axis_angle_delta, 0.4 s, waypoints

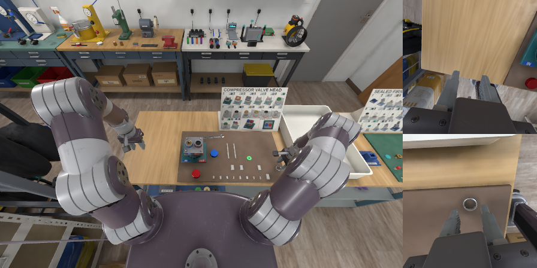R 355 -463 59, -1 1 -100, -99 -13 1, 39. L 388 318 216, 2 0 -100, 4 -100 0, 37. Base. Head 0 55. Camera 15 -1 861, 57 0 -82, 0 -100 0

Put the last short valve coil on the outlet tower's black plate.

right position: 0.0 -0.2 -3.4; rotation: 0.03 -0.66 -0.75 0.7
base: 0.0 0.0 0.0
head: -0.1 0.0
